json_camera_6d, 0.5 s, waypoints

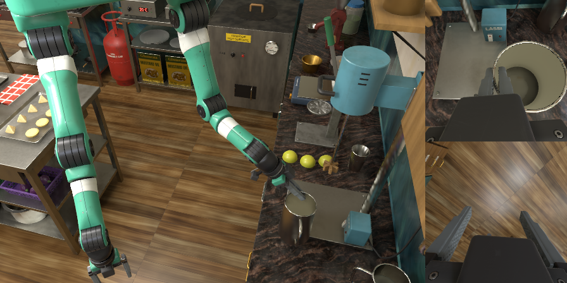R -308 434 1062, 2 73 69, -92 29 -28, 80. L 297 179 1128, 67 61 42, -18 68 -71, 8. Base. Camera 1121, -2 -73 -69
{"right": {"position": [-0.308, 0.434, 1.062], "rotation": [0.400, 0.624, -0.671, -0.916, 0.290, -0.277], "gripper": 0.080}, "left": {"position": [0.297, 0.179, 1.128], "rotation": [0.720, -0.406, -0.563, -0.175, 0.678, -0.714], "gripper": 0.008}, "base": [0.000, 0.000, 0.000]}

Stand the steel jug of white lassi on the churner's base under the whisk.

{"right": {"position": [-0.308, 0.434, 1.062], "rotation": [0.400, 0.624, -0.671, -0.916, 0.289, -0.278], "gripper": 0.080}, "left": {"position": [0.371, 0.118, 1.203], "rotation": [0.722, -0.578, -0.381, 0.159, 0.674, -0.721], "gripper": 0.000}, "base": [0.000, 0.000, 0.000]}
